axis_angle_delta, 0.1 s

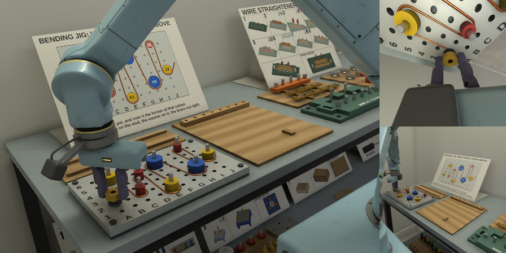R 383 410 48, -1 -1 -100, -78 -63 1, 26. Camera -156 589 368, 78 -51 -37, -57 -82 -6

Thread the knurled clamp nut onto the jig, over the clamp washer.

position: 0.4 -0.5 -0.1; rotation: 0.00 -0.02 -1.00 27.0; gripper: 0.0
